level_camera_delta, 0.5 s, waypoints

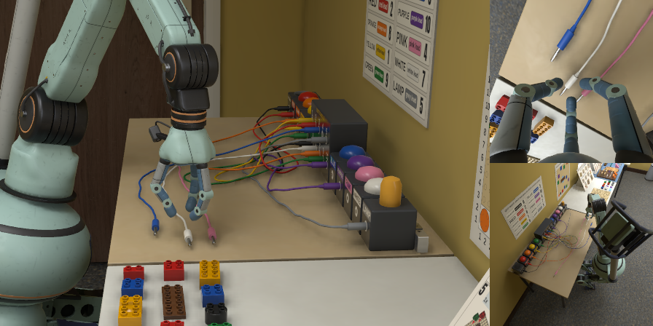R -96 496 1336, -4 100 1, 97 4 24, 31, tips 0 -24 147, 20 12 146, -20 11 146. Base. Camera 1292, 0 29 96, 100 -1 0

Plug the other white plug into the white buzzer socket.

R508545503500500500499i500500500m500500500 B500500500
